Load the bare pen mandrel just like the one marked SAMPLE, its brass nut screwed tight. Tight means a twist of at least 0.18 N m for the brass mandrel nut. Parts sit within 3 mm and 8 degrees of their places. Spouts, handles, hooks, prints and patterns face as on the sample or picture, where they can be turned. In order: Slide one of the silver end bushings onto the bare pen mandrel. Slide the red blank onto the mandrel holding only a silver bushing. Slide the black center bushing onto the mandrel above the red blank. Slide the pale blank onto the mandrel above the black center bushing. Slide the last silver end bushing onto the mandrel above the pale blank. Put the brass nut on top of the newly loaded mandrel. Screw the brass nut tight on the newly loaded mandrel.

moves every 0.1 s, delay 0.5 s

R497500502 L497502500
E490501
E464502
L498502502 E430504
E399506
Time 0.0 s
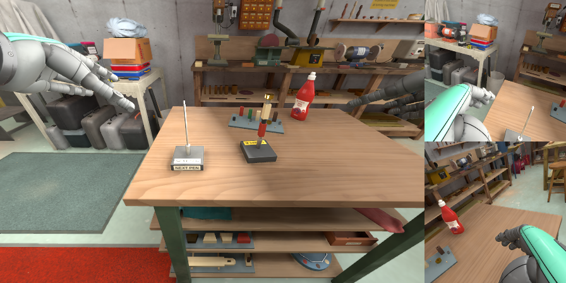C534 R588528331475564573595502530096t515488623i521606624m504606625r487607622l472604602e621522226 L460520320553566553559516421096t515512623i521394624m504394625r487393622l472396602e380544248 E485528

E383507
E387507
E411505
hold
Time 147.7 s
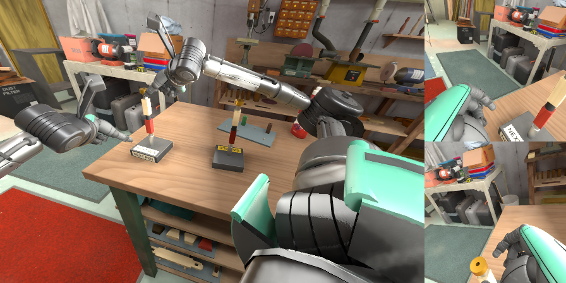C534 R458541375426565515521501598024t515520624i515574625m506543574r490540566l479539559e570531334 L440568353538570561584502445042t515492624i515414625m506457574r490460566l478461560e416556230 E448530

L502505503
hold
hold
hold
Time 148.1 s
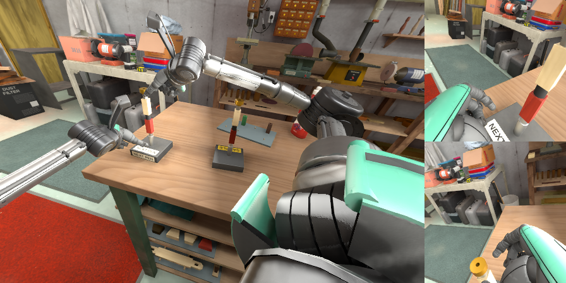C534 R458540375426565515521501598024t515520624i515574625m506543574r490540566l479539559e570531334 L445582365542570558581500442042t515492624i515414625m506457574r490460566l478461560e425552239 E448530

R500500502500494500500t500502500i500499500 L503501504
R498500504500487500500t500508499i500493499m500500499r500500499l500500499 L505504507
R496500505500483500500t500502500i500498500m500500501r499500500l500500501 L507508508
R495499505500483500500t500508499i500492499m500500499r500501499l500500499 L506510507
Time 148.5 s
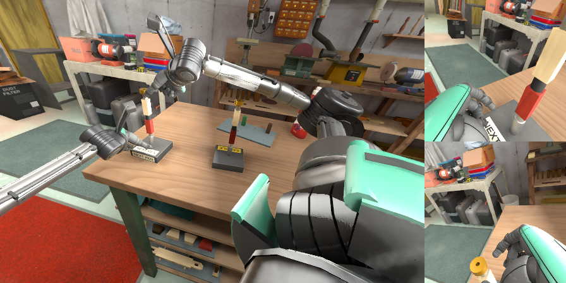C534 R457541375426565515521501598024t515520624i515574625m506543574r490540566l479539559e570531334 L446585368542569559581500442042t515492624i515414625m506457574r490460566l478461560e427552241 E448530

R493499504500483500500t500498500i500502500m500500501r500500501l500500501 L503510504
R491499503500482500500 L501508502500501500500
R491499502500482500500 L500507500
R492499501500483500500 L500505500
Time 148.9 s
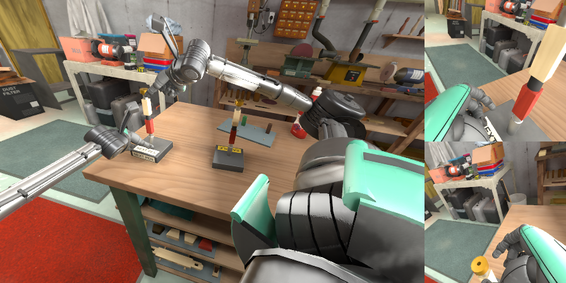C534 R457541375425566507510501600018t515524624i515571625m506543574r490540566l479539559e572532334 L447586370542569559581500442042t515492624i515414625m506457574r490460566l478461560e429552243 E448530

R495499501501484500500
R497500502501485501500
R498500502500491501500
R499500501500496500500 Li499500500
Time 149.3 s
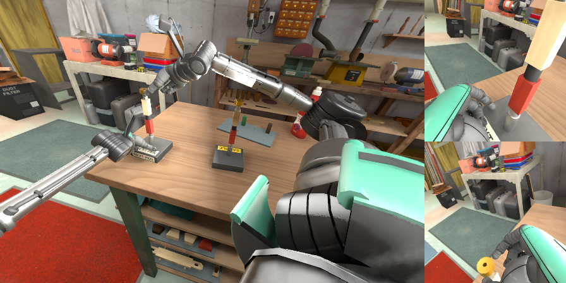C534 R454541376426566487485502599018t515523624i515571625m506543574r490540566l479539560e573533333 L449590371543569558581500441042t515493624i515414625m506457574r490460566l478461560e433553244 E448530

Lt497501500
hold
hold
hold
